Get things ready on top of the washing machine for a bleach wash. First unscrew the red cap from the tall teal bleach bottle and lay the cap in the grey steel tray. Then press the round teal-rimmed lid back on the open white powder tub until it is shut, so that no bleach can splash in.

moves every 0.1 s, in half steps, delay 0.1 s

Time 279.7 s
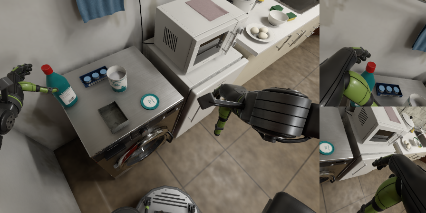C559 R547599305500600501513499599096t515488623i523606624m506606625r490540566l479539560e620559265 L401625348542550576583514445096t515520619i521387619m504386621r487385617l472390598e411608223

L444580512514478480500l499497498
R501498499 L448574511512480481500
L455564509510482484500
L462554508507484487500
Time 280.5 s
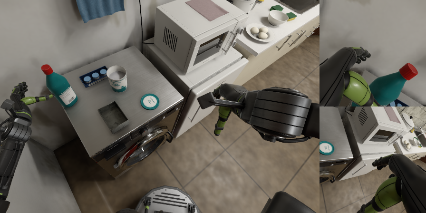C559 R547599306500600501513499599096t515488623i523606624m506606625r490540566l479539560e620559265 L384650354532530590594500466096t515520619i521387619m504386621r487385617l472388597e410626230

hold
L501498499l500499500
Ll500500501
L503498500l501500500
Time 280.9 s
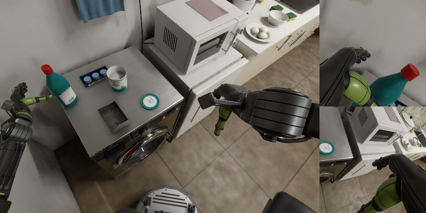C559 R547599305500600501513499599096t515488623i523606624m506606625r490540566l479539560e620559265 L383650354532531590594500466096t515520619i521387619m504386621r487385617l471388596e410626230

L504502504497502503500
L509510511494502503500
L513524524489502503500l499497498
L516536535483502506500
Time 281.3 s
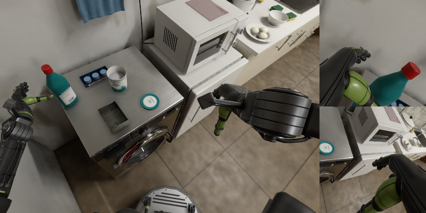C559 R547599305500600501513499599096t515488623i523606624m506606625r490540566l479539560e620559265 L384652356533534588594500465096t515520618i521387619m504386621r487385617l473391599e410625233

L522542543482502507500l499497498
L522540546485502507500
L519532541490502504500l500501500
L518526534493502502500
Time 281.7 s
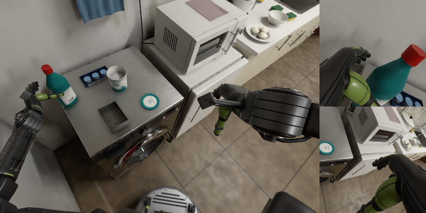C559 R547599306500600500513499599096t515488623i523606624m506606625r490540566l479539560e620559265 L388662365532546583593501463096t515520619i521387619m504386621r487385617l472388597e411622245

L518522531496500501500
L516518529497500503500t500495503i500503502m500505503r500506503l500505504
L513514524
L510508515t500495503i500504503m500505503
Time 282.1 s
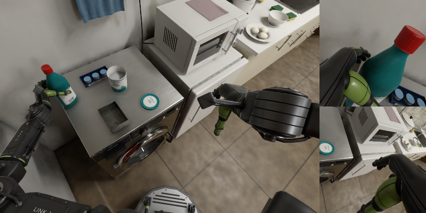C559 R547599306500600500513499599096t515488623i523606624m506606625r490540566l479539560e620559265 L392667373532549581593500463096t515517621i521389621m504389623r487390620l472392600e412621254

L506502506t500499500i501500500m500501500
Lt500492502i500504501m500503500
L501494499500500500500t500499500i500502501m500501500
Lt500496502i500506503m500506501r500506501l500505503
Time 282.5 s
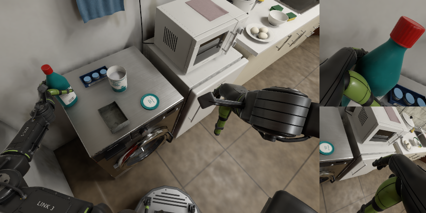C559 R547599306500600500513500599096t515488623i523606624m506606625r490540566l479539560e620559265 L392668374532549581593500463096t515512622i521391622m504392624r487391620l472394601e413621255

L503496497t500493502i500509503m500510501r500511501l500509505
Li500511502
Lt500493501i500510501m500514501r500514501
Lt500489500i500513500m500513500r500513500l500502501
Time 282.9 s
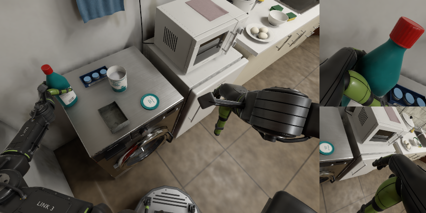C559 R547599306500600500513500599096t515488623i523606624m506606625r490540566l479539560e620559265 L392668374532549581593500463088t515505624i521402625m504402625r487402621l472402606e413621255

Lt500488500i500512500m500512500r500512500
Lt500489500i500512500m500512500r500512500l500492496
Lt500489500i500512500m500501500r500504500
Lt500493500i500503500m500501500r500501500l500498499
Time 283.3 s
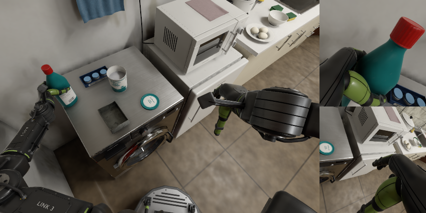C559 R547599306500600500513500599096t515488623i523606624m506606625r490540566l479539560e620559265 L392668374532549581593500463065t515496624i521416625m504415625r487415622l472399604e413621255

Lt501477498i500507499m500504499r500502500l500501500
Lt502464494i499515498m500510498r500504500l500501500
Lt502462493i499519498m500511498r500505500l500498499
Lt502461492i499521497m500514498l500496498
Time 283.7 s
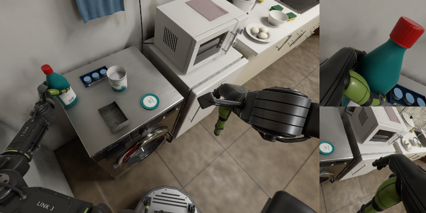C559 R547599306500600500513500599096t515488623i523606624m506606625r490540566l479539560e620559265 L392668374532549581593500463062t515492624i521416625m504414625r487414622l472398603e413621255

Lr501506500
Ll500501501
Ll500502501
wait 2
Ll500498499
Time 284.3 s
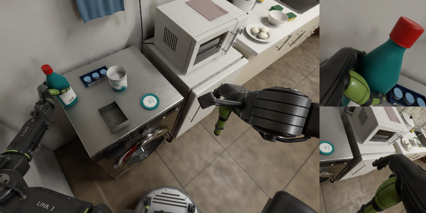C559 R547599306500600500513500599096t515488623i523606624m506606625r490540566l479539560e620559265 L392668374532549581593501463062t515492625i521416625m504414625r488414622l472397603e413621255

L501494496
L501492496
L501492496l500501501
hold
hold
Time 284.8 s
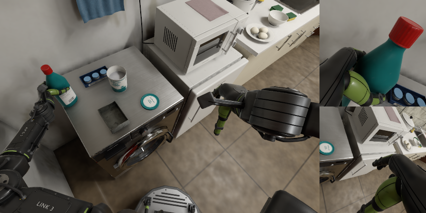C559 R547599306500600500513500599096t515488623i523606624m506606625r490540566l479539560e620559265 L392668374532549581593500463062t515492625i521416625m504414625r487414622l472396603e413621255

L503482497
L503468497
L501444499
L506426497
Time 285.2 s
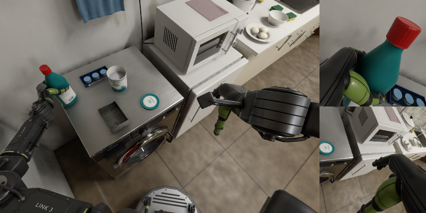C559 R547599306500600500513500599096t515488623i523606624m506606625r490540566l479539560e620559264 L392664374532549581593500463062t514492624i520416625m503414625r487414622l472397603e412621253

L523418494500506500500
L542424494500514500500
L571442493500524500500
L592460491500532500500
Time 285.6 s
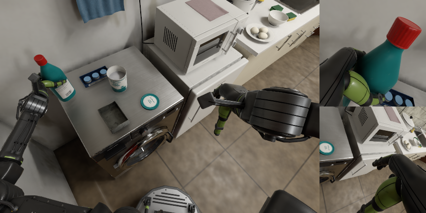C559 R547599305500600500513500599096t515488623i523606624m506606625r490540566l479539560e620559264 L400648373540549578589500454062t514492624i520416625m503414625r487414622l472397603e411621248

L603472491500536500500
L606478488500536500500
L609482485500536500500
L609484482501536499500
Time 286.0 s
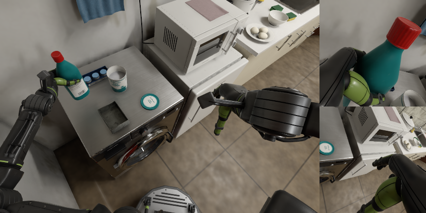C559 R547599306500600500513500599096t515488623i523606624m506606625r490540566l479539560e620559265 L420645371556549566576500435062t514492624i520416625m503414625r487414622l472397603e411621246

L609488482501534499500t505461492m501514498r500506499
L609492480500534500500
L608492477500532500500
L607494475500530500500
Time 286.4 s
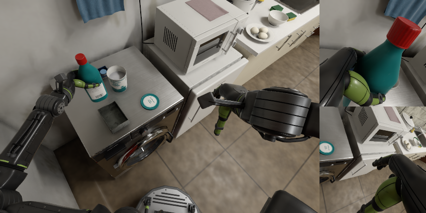C559 R547599306500600500513500599096t515488623i523606624m506606625r490540566l479539560e620559264 L446643366573549548555500417062t515492625i520416625m503414625r487414621l472397603e411621247

L608496474500530500500
R503498497501502501500t500505501i500493501m500494500 L607498473500530500500
R506506497504508504500t500512501i500485501m500488500 L607502470500528500500
R508514497507514510500t500513501i501486501m500488500 L606506468500526500500
